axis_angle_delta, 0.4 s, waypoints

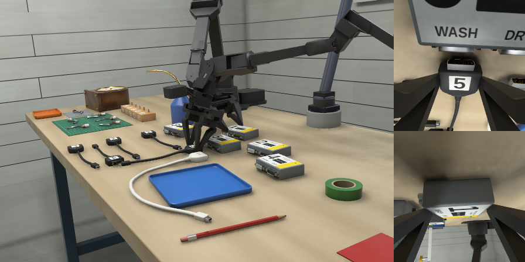R 277 -80 33, -16 79 -59, -98 -20 0, 59. L 449 -12 18, 37 0 -93, 2 100 0, 39. Camera 908 851 291, -47 -85 -23, -87 49 -6

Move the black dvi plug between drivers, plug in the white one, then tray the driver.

right position: -2.0 -0.6 0.3; rotation: 0.06 -0.05 -1.00 17.5; gripper: 5.0
left position: -0.4 0.0 0.6; rotation: 0.07 0.84 -0.54 0.3; gripper: 2.9
